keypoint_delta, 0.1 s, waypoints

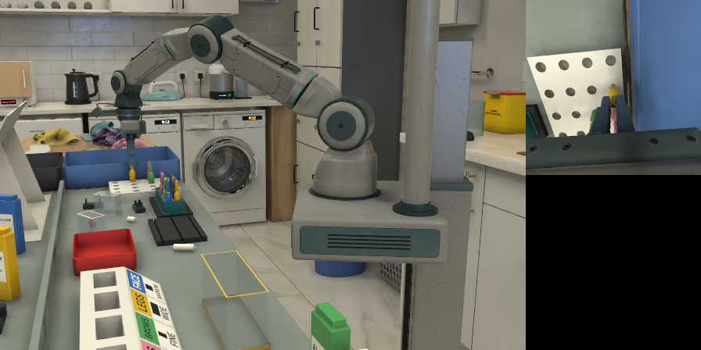R -383 298 1577, 0 100 1, -30 0 95, 7. Base. Camera 381, 0 21 98, 100 1 0

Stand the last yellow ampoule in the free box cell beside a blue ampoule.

R510445490499500504502500496 B500500500
